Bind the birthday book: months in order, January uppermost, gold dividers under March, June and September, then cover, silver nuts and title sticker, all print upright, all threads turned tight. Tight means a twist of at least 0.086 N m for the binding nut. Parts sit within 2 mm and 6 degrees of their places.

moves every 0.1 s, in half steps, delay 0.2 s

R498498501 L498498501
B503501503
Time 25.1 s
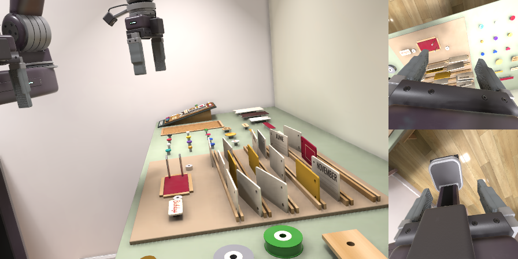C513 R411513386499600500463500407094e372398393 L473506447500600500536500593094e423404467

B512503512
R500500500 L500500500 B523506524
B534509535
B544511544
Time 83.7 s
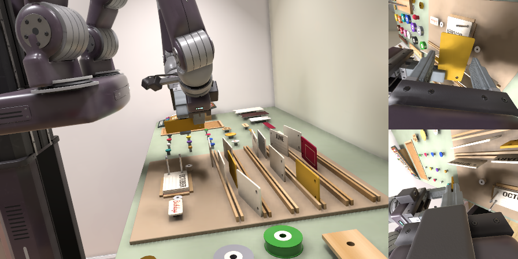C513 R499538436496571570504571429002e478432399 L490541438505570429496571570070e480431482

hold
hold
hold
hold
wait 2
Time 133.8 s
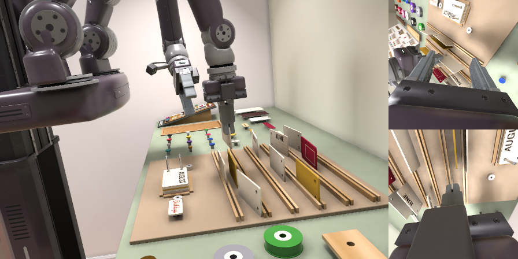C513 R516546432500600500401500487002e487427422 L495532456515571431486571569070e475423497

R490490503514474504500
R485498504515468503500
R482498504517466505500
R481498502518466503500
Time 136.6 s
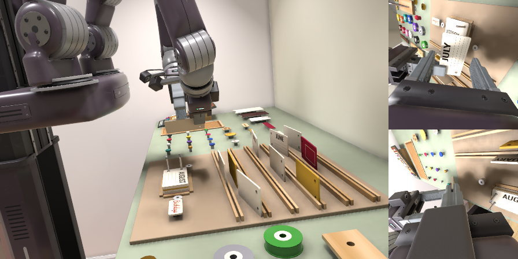C513 R499538436496571570504571429002e477433399 L488537442504570429495571570070e477427486

hold
L503504495
L505510491
L504514486
L503516485
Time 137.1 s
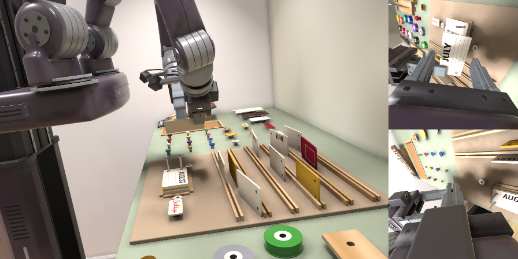C513 R499539436496571570504570429002e477433399 L489537441504571429496571570070e478428485

L501512489
L499508493
hold
hold
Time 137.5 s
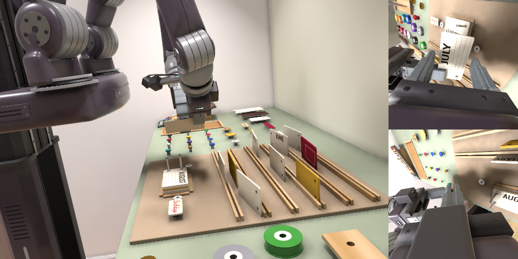C513 R499539436496571570504570429002e477433399 L490540438504571429496571570070e479431482

L497498502499498498481
hold
L497498500500500500500
hold
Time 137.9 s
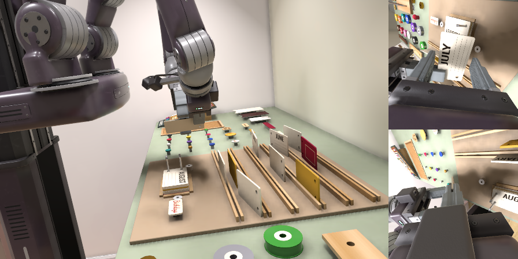C513 R499539436496571570504571429002e477433399 L490541438505570429495571570055e479432482

hold
hold
R498498501500500500512
hold
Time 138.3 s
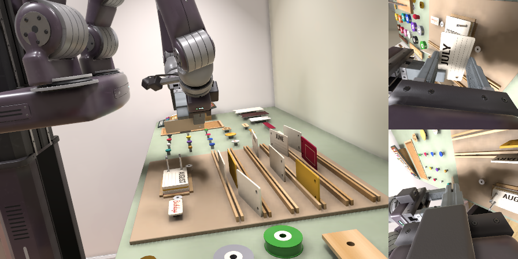C513 R499539436495571570504571429002e477433399 L490541438505570429495571570055e479432482

hold
hold
R498496497
R498490491
R499482483499498498500
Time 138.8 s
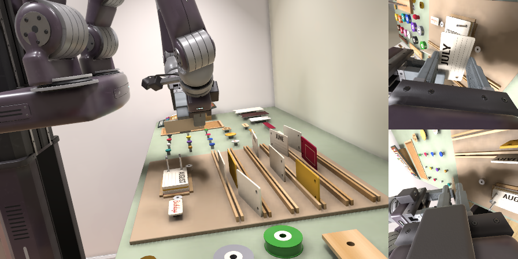C513 R499538436495571570504571429014e477433399 L490541438505570429495571570055e479432482

R502474470498496497500
R504478463494492492500 L497500500501498502500
R508492465487486487500 L498500497503496508500
R512504467483482482500 L495502494507492515500
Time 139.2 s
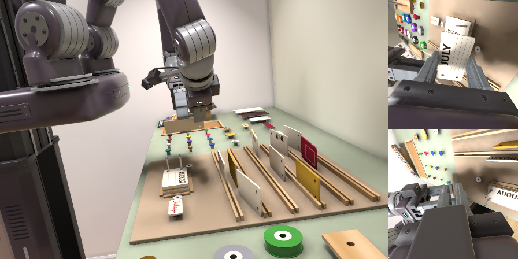C513 R500534431496572569507570428014e475430397 L490541438505570429495571570055e479432482

R514510466482478481500 L493504488510486523500
R514512466481476482500 L490504485514482527500
R514510466481476482500 L489504483517482528500
R512508467479476483500 L490504485516480526500
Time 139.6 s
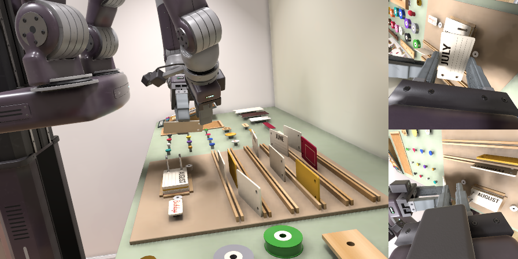C513 R503536422496581558529557423014e473428396 L489542435499576435476563574055e478430477

R515510468480476485500 L490504485517478525500
R515510468480476485500 L492504483519476523500
R512510467479476486500 L492504483517476522500
R512508467480474488500 L490504485517476522500
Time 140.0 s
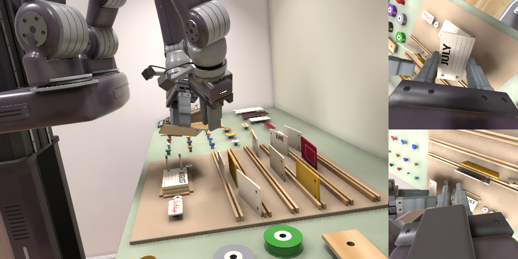C513 R506538416496588547548543423014e473428396 L488543432494583444456548576055e477428473

R514510466480472488500 L490504485519474521500
R514510466480472488500 L492504483521472517500
R514508466480472491500 L492504483520472515500
R514508466480472491500 L490504485520472515500
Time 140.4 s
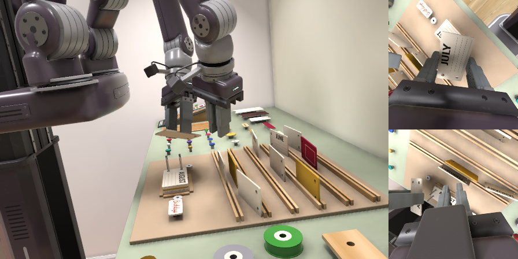C513 R510541407497595531569524431014e475428397 L486545427490590457433526570055e474427465

R514510466478472492500 L493504485520470512500
R514508466478472492500 L493504485520470509500
R514506466479472493500 L493502485520470509500
R514506466481472495500 L493502485521468507500
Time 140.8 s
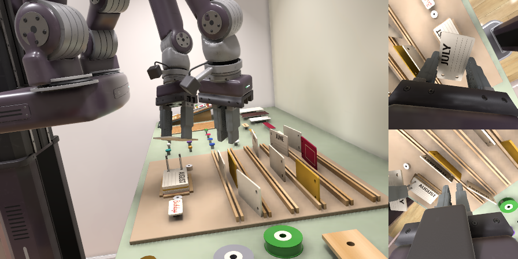C513 R514544399498599516583510446014e477429397 L485546424489594469418509556055e471427459

R512508470481474495500 L493504485519466505500
R510506477485480497500 L492504483520466502500
R504502486490488497500 L493504485520466502500
R501498494494494499500 L495502484518466501500
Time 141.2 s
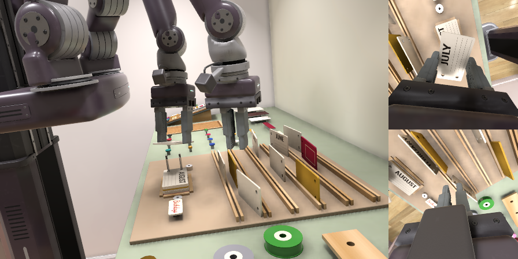C513 R517545392500600504592502461014e478430397 L484547420490597480407499538055e469428455

L495502484519466498500
R498498501 L495506484516466495500
L496512485515468493500
L496516488512472493500
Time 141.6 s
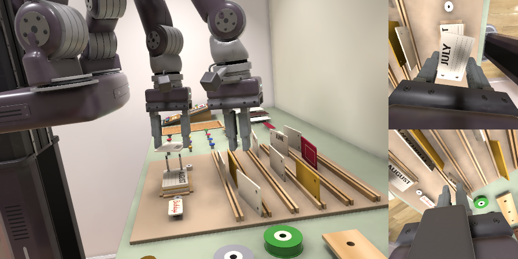C513 R518546391500600500594500465014e479430398 L483548416494600492401495513055e465430449

L497520492509480495500
L496518495505488496500
L497510500
hold
